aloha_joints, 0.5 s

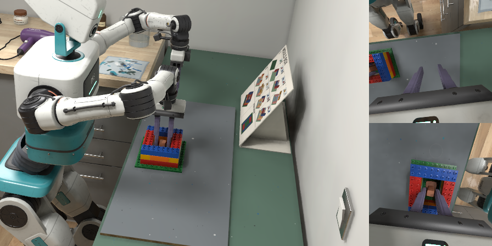R joints 110 11 -102 98 -71 79 -6, 391 14 59, 0 1 -100, -100 0 0, 31. L joints 106 62 -84 111 -75 105 -128, 400 290 137, 0 0 -100, -1 100 0, 48. Torso joints 289. Base. Camera 517 -1508 1024, -3 87 -50, 99 9 9
[1.852, 1.077, -1.473, 1.941, -1.313, 1.841, -2.227, 0.38, 1.926, 0.189, -1.785, 1.719, -1.238, 1.380, -0.109, 0.24, 0.289, 0.000, 0.000, 0.000]

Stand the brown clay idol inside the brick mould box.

[1.852, 1.077, -1.473, 1.941, -1.313, 1.841, -2.227, 0.38, 1.988, 0.209, -1.721, 1.695, -1.168, 1.462, -0.135, 0.24, 0.289, 0.000, 0.000, 0.000]
